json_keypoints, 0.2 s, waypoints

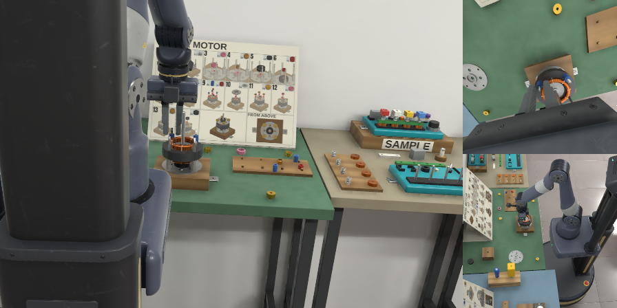R 362 -95 112, 0 0 -100, -4 -100 0, 18. Base. Camera -681 -148 491, 92 -8 -38, -6 -100 7
{"arm": {"points": [362.0, -94.8, 231.7, 363.3, -76.1, 111.7, 361.7, -113.9, 111.8]}, "base": [0.0, 0.0, 0.000]}

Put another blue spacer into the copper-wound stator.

{"arm": {"points": [362.9, -101.0, 257.4, 363.6, -81.9, 137.5, 361.6, -119.7, 137.4]}, "base": [-0.5, 0.5, 0.000]}
